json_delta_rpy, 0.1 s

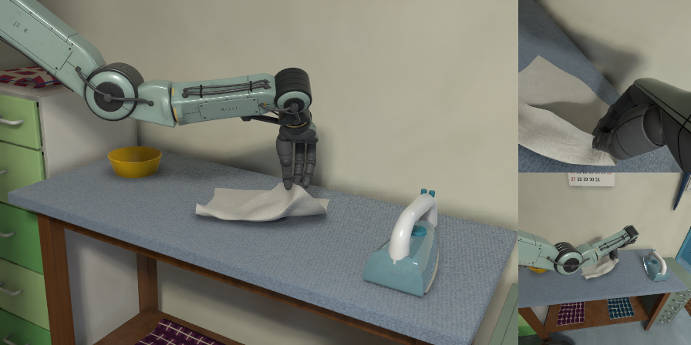R 517 -515 106, 0 0 -100, 95 30 0, 0, tips 22 50 149, 28 63 151, 6 59 150, -16 58 146. Camera -582 -1088 560, 81 48 -33, 52 -85 2

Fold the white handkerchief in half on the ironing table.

{"arm": {"position": {"x": 12.0, "y": 3.2, "z": -7.5}, "rotation": {"roll": 0.1, "pitch": 0.1, "yaw": -3.7}}}
